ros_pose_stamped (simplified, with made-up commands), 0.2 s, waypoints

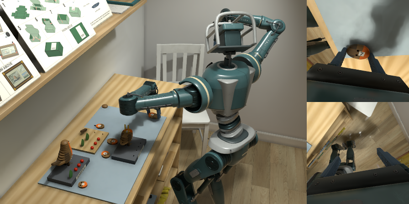R 287 -302 1187, 0 0 -100, 0 -100 0, 110. L 348 198 885, 4 -21 -98, 98 18 0, 66. Base. Camera -827 1312 1979, 62 -58 -53, -68 -74 2
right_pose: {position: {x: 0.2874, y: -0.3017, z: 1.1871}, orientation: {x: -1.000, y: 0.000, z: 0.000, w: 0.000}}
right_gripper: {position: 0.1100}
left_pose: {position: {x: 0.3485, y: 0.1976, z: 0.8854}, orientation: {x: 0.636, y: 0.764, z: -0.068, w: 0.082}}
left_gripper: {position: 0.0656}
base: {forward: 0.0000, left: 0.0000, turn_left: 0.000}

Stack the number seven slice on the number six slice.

right_pose: {position: {x: 0.2871, y: -0.3018, z: 1.1872}, orientation: {x: -1.000, y: 0.000, z: 0.000, w: 0.000}}
left_pose: {position: {x: 0.3412, y: 0.2168, z: 0.9213}, orientation: {x: 0.668, y: 0.737, z: -0.069, w: 0.078}}
left_gripper: {position: 0.0560}
base: {forward: 0.0001, left: 0.0000, turn_left: 0.000}
